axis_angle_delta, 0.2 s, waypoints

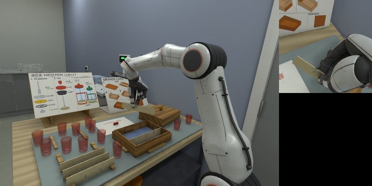R 684 -187 987, 1 -1 -100, 45 -90 1, 0, tips 22 58 176, 34 77 178, 8 76 178, -14 59 81, -31 59 72. Base. Camera 4 405 1278, 71 -66 -23, -67 -74 6

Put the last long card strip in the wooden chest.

position: -2.1 1.6 0.0; rotation: 0.01 -0.03 1.00 9.1; thumb: 0.2 1.8 -0.7; index: -0.2 -0.8 -0.3; middle: -0.1 -0.9 -0.4; ring: -0.1 0.1 -0.1; little: 0.0 0.0 0.0
base: 0.0 0.0 0.0
